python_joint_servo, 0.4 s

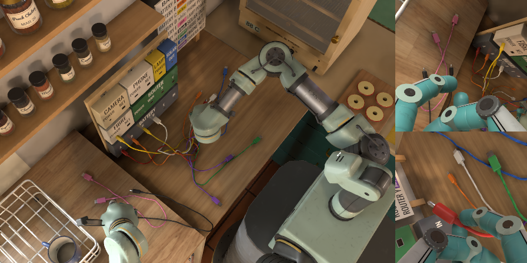R joints 105 10 -117 103 -148 118 122, 549 -121 137, 44 -50 -74, -19 76 -62, 14, tips 0 29 102, 8 2 144, -8 3 145. L joints 128 77 -107 121 -108 77 0, 486 338 298, 58 -27 -77, 70 -32 64, 20, tips 0 -28 100, 12 -7 146, -11 -7 146. Torso joints 385. Base. Camera 148 435 1333, 27 -36 -89, -77 -64 2
right.servo_j([1.835, 0.179, -2.035, 1.795, -2.575, 2.055, 2.124])
right.gripper.move(0.014)
right.move_thumb(0.000, 0.029, 0.102)
right.move_index(0.008, 0.002, 0.144)
right.move_middle(-0.008, 0.003, 0.145)
left.servo_j([2.235, 1.350, -1.867, 2.111, -1.890, 1.348, -0.006])
left.gripper.move(0.020)
left.move_thumb(0.000, -0.028, 0.100)
left.move_index(0.012, -0.007, 0.146)
left.move_middle(-0.011, -0.007, 0.146)
torso.move(0.385)
base.move(0.000, 0.000, 0.000)

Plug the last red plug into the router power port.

right.servo_j([1.873, 0.273, -2.009, 1.952, -2.695, 1.819, 2.093])
right.gripper.move(0.000)
right.move_index(-0.003, 0.002, 0.139)
right.move_middle(0.002, 0.001, 0.140)
left.servo_j([2.236, 1.349, -1.866, 2.110, -1.890, 1.349, -0.007])
left.gripper.move(0.021)
left.move_thumb(0.000, -0.029, 0.102)
left.move_index(0.012, -0.008, 0.146)
